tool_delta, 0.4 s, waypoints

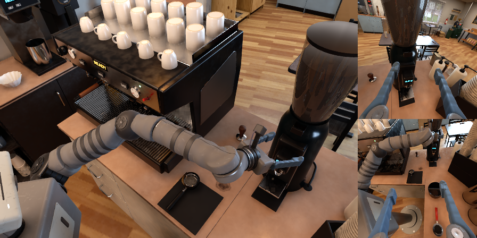R -155 527 107, 36 63 69, 88 2 -48, 124. L 291 646 482, 82 36 45, 48 0 -88, 101. Camera 1969, -4 71 70, 100 6 0

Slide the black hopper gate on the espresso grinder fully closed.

R500500500 L500502494500499500523
